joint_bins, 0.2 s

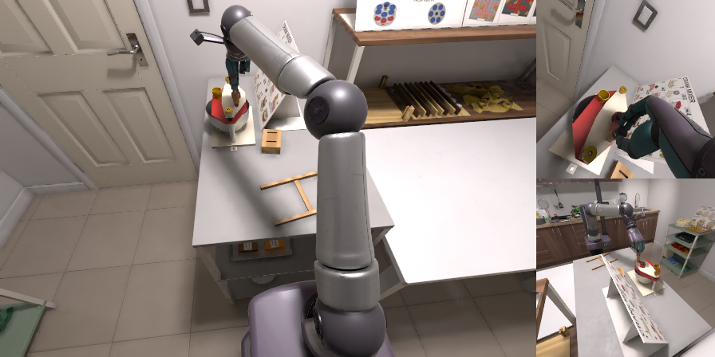R joints 0 48 37 43 -40 60 29, 752 175 222, -1 7 -100, 100 0 -1, 16, tips 15 30 124, 24 60 126, 6 61 126, -10 43 56, -22 42 50. Torso joints 615. Base. Camera 18 146 634, 62 -7 -78, -11 -99 0

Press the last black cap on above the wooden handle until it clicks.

129 127 128 132 128 125 129 2 128 128 128 128 128 128 128 128 128 128 128 128 128 128 128 128 128 128 128
